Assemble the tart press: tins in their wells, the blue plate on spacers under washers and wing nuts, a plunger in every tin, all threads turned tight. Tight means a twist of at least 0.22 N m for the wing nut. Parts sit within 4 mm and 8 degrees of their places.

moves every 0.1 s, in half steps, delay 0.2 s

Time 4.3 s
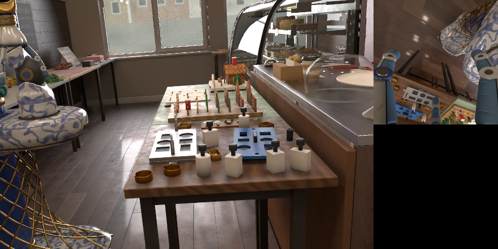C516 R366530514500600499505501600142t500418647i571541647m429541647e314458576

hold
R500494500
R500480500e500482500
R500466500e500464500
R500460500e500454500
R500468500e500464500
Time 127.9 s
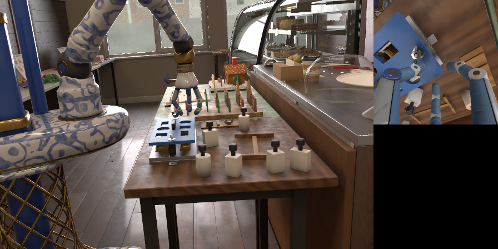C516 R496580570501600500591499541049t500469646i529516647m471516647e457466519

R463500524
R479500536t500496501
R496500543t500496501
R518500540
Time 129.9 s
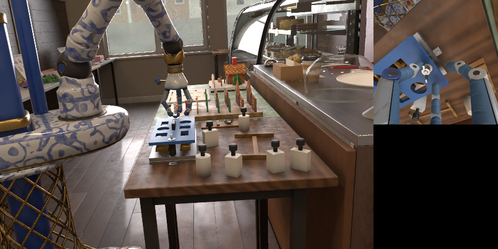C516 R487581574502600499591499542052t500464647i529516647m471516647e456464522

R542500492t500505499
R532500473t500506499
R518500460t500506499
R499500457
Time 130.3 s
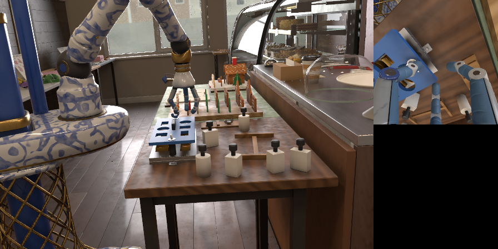C516 R495581577501600500591499541053t500463647i529516647m471516647e460467523

R482500461
R465500476
R457500492t500498501
R459502510t500496501
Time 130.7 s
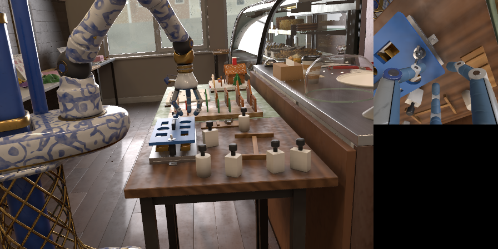C516 R495581569501600500591499541048t500470646i529516647m471516647e457466518

R466502527
R484500539t500495501
R501500546t500496501
R520500540
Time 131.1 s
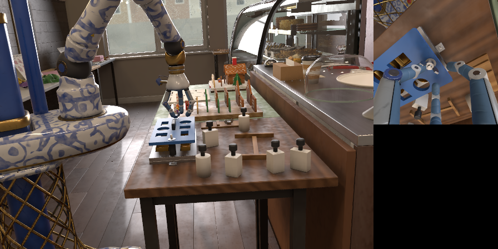C516 R488581570502600500591499542048t500469646i529516647m471516647e454463520

R536500527
R542500506t500503499
R542500488t500504499
R531500471t500505499
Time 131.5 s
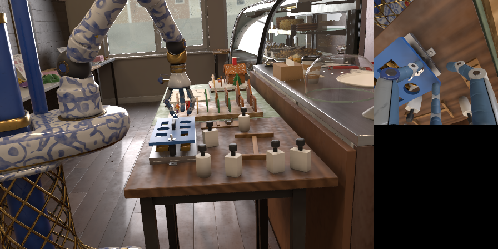C516 R490581578501600500591499542053t500463648i529516647m471516647e459466524

R516500461t500505499
R497500458
R479500462
R463500476
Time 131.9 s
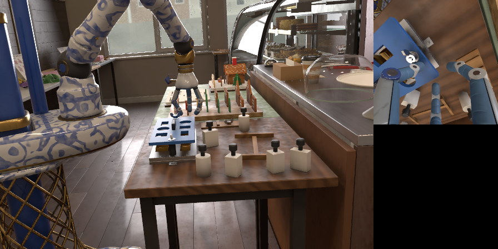C516 R497581573501600500591499541050t500468646i529516647m471516647e460468520

R456500493
R459502515t500497501e487482520
R469500529t500495501
R486500540t500495501
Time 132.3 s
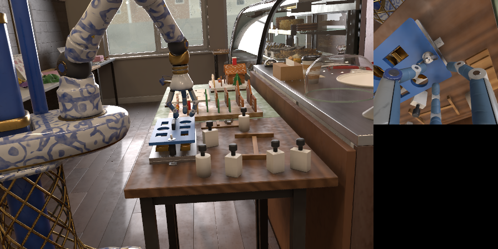C516 R491581568502600500591498541047t500471645i529516647m471516647e455465518

R501500543t500496501
R507500530
Rt500501500
R501500503500500500500t500503500
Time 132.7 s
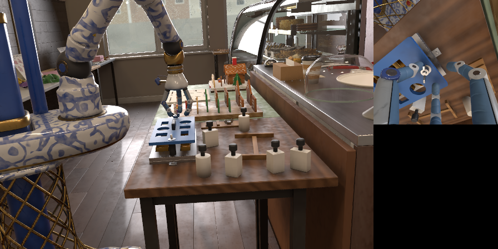C516 R487581575502600500591499542052t500464647i529516647m471516647e456464523

Rt500504499
Rt500504499
Rt500505499
hold
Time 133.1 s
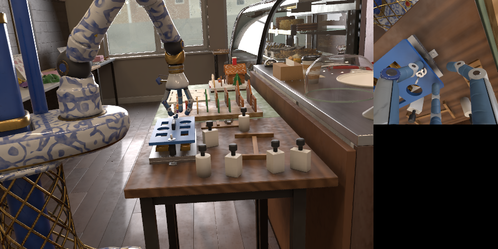C516 R487581577501600499591499542052t500464647i529516647m471516647e457464524

R502500501t500505499
R510500503
R517500506t500505499
R524500506
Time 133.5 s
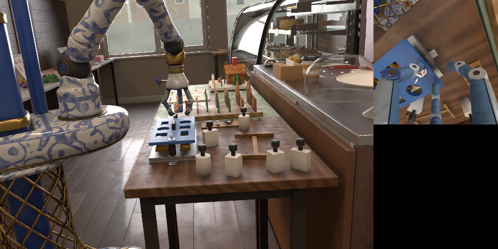C516 R488581577502600499591499542051t500465647i529516647m471516647e457464524

R525498504
R525498499t500506498
R527500496500500500500t500508498
R526500489t500510497
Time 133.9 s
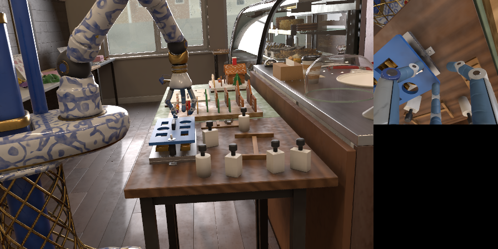C516 R491581577501600499591499542052t500464648i529516647m471516647e459466524

R524500483t500512497
R518500482t500514497
R514500485t500515496
Rt500516496
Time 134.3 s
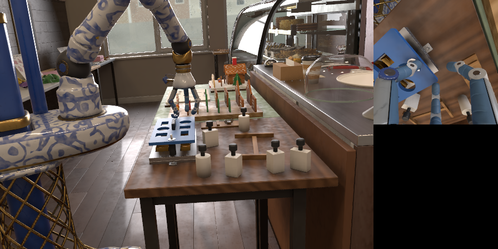C516 R494581577500600500591500541054t500460648i529516647m471516647e461468523

Rt500517496
Rt500518495
Rt500512497i497499500m502499500
R507500495t500512499i495497500m504498500
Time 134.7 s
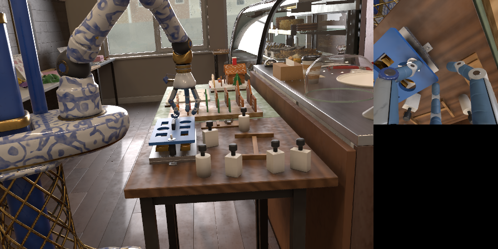C516 R494581577500600500592500539054t500461647i529516647m471516647e460468522

R501498503t500514499
R497496505t500513499i496498500m504498500
R495492504t500509499m504498500
R501476503t500505498i495497499m504498499
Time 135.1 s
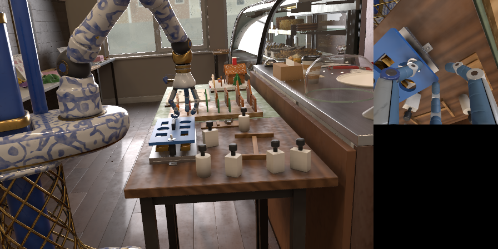C516 R494581577501600500592499540047t500464648i525514647m474515646e460467523

R513462505500496500500t500509496i488493495m511493495
R546472515500488500500t500501500i499500500m500499500
R583496527500478500500i503502501
R602518534500472500500
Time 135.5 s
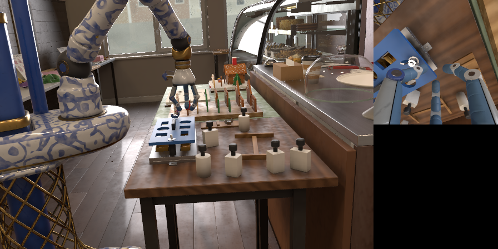C516 R494577578501600500591499541031t500475646i519511646m480512645e459466523

R603530535500470500500m498502501
R601538536499470497500
R599542535499470497500
R592546531501472498500
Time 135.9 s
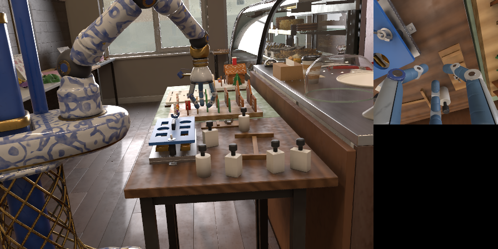C516 R513578584500600499582500557034t500475647i521512646m478512646e471478525

R579548525501476498500
R555544519500482496500
R534536513500490496500
R517520506
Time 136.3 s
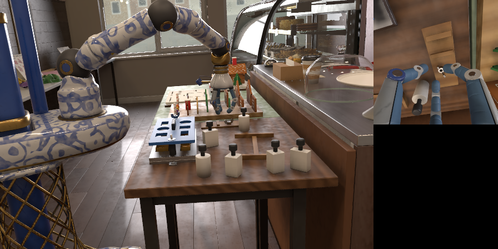C516 R532588590499600499569501572035t500475647i522513646m478513646e481496533

R506508501501498498500
hold
hold
R500512500t500502500i498499500m501499500e501500507
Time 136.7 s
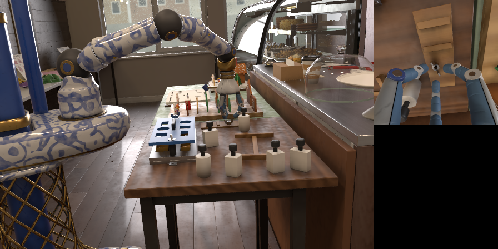C516 R536593591501600499566500575035t500475647i522513646m478513646e484501536

R500524500498498499500t500505500i496498500m504498500
R499528502t500505500
R499526502t500505500i496497500m504498500
R500518500t500505500i496497500m504498500
